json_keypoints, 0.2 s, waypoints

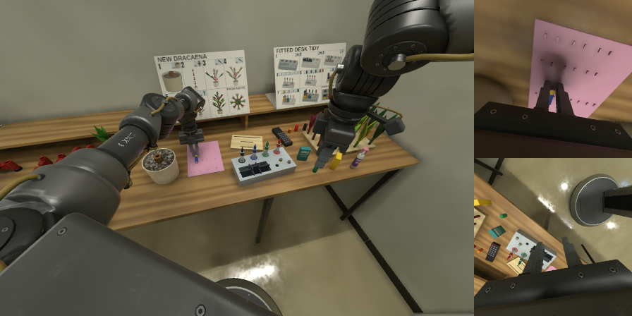R 479 -59 313, 0 0 -100, -100 0 0, 36. L 600 446 21, -16 -12 -98, 58 -82 1, 13. Base. Head 22 47. Camera 124 30 629, 63 25 -73, 37 -93 0
{"right": {"points": [479.3, -59.4, 433.0, 507.1, -59.4, 313.0, 451.2, -59.3, 313.1]}, "left": {"points": [619.3, 460.9, 138.9, 608.9, 432.7, 21.6, 590.2, 459.4, 21.3]}, "base": [0.0, 0.0, 0.000], "head": [0.382, 0.821]}

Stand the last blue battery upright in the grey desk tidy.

{"right": {"points": [479.9, -59.7, 432.7, 507.6, -59.7, 312.6, 451.7, -59.5, 312.7]}, "left": {"points": [618.7, 460.5, 146.6, 604.6, 437.6, 29.2, 593.1, 453.9, 29.1]}, "base": [-0.3, 0.0, 0.000], "head": [0.381, 0.820]}
